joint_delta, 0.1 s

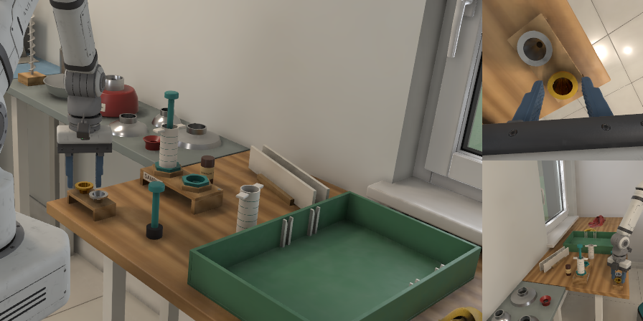R joints -24 51 100 0 30 -20, 557 221 56, -1 -1 -100, -70 71 0, 48. Torso joints 539. Camera -458 -668 639, 83 42 -36, 48 -87 9

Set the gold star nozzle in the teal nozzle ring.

R500500500500500500486
